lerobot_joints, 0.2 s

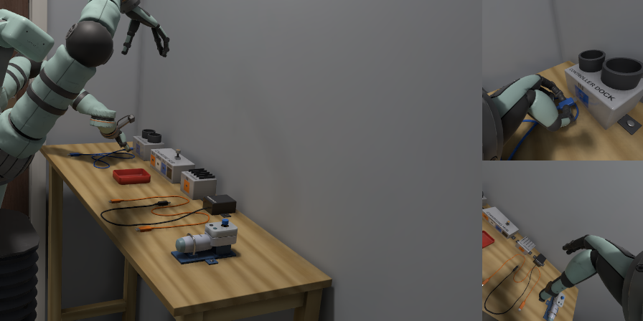R joints 162 61 -90 86 -110 119 -161, 456 -100 428, 0 0 -100, 100 0 0, 81, tips 13 -10 103, 18 89 104, 3 90 105. L joints 118 81 -122 109 -155 81 -41, 611 403 22, 56 -7 -83, -13 -99 -1, 4, tips 15 -27 91, 16 -48 92, 5 -38 52. Torso joints 143. Base. Camera -113 -1581 614, 49 83 -27, 87 -49 9
{"right_j1.pos": 162.2, "right_j2.pos": 61.0, "right_j3.pos": -90.1, "right_j4.pos": 86.1, "right_j5.pos": -109.9, "right_j6.pos": 118.8, "right_j7.pos": -161.4, "right_grip.pos": 100, "right_thumb_x.pos": 12.6, "right_thumb_y.pos": -10.3, "right_thumb_z.pos": 103.3, "right_index_x.pos": 17.8, "right_index_y.pos": 89.0, "right_index_z.pos": 104.3, "right_middle_x.pos": 3.4, "right_middle_y.pos": 89.6, "right_middle_z.pos": 105.3, "left_j1.pos": 118.4, "left_j2.pos": 81.3, "left_j3.pos": -121.7, "left_j4.pos": 109.0, "left_j5.pos": -154.9, "left_j6.pos": 80.9, "left_j7.pos": -41.0, "left_grip.pos": 5, "left_thumb_x.pos": 15.5, "left_thumb_y.pos": -26.7, "left_thumb_z.pos": 90.7, "left_index_x.pos": 16.5, "left_index_y.pos": -47.8, "left_index_z.pos": 91.8, "left_middle_x.pos": 5.4, "left_middle_y.pos": -38.1, "left_middle_z.pos": 52.3, "t1.pos": 142.5, "forward.pos": 0.0, "left.pos": 0.0, "turn_left.pos": 0.0}

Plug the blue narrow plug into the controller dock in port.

{"right_j1.pos": 162.2, "right_j2.pos": 61.0, "right_j3.pos": -90.1, "right_j4.pos": 86.1, "right_j5.pos": -109.9, "right_j6.pos": 118.8, "right_j7.pos": -161.4, "right_grip.pos": 100, "right_thumb_x.pos": 12.6, "right_thumb_y.pos": -10.3, "right_thumb_z.pos": 103.3, "right_index_x.pos": 17.8, "right_index_y.pos": 89.0, "right_index_z.pos": 104.3, "right_middle_x.pos": 3.4, "right_middle_y.pos": 89.6, "right_middle_z.pos": 105.3, "left_j1.pos": 117.6, "left_j2.pos": 81.1, "left_j3.pos": -121.3, "left_j4.pos": 108.1, "left_j5.pos": -155.8, "left_j6.pos": 79.4, "left_j7.pos": -40.3, "left_grip.pos": 0, "left_thumb_x.pos": 16.5, "left_thumb_y.pos": -37.7, "left_thumb_z.pos": 85.7, "left_index_x.pos": 17.5, "left_index_y.pos": -36.8, "left_index_z.pos": 85.8, "left_middle_x.pos": 5.4, "left_middle_y.pos": -37.8, "left_middle_z.pos": 52.5, "t1.pos": 142.5, "forward.pos": -0.1, "left.pos": 0.0, "turn_left.pos": 0.0}
